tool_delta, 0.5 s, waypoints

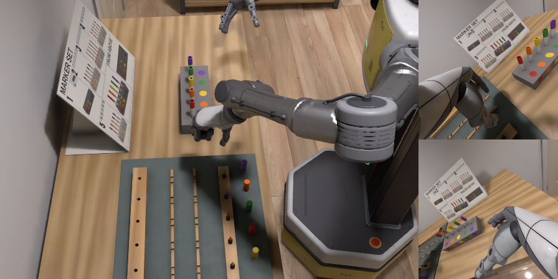R 100 1005 1288, -10 43 -90, -88 38 28, 104, tips 9 -10 133, 25 112 135, 6 113 135, -11 113 131. L 1 1009 804, -2 100 1, 98 2 -22, 37, tips 13 -14 134, 16 -87 135, 6 -47 80, -11 -43 71. Base. Camera 1145, 0 78 62, 100 0 0

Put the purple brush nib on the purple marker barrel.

R500500500i500500500m500500500r500500500 L398566546497499489477t502483500i500515500m500500500r500500500 B500500500
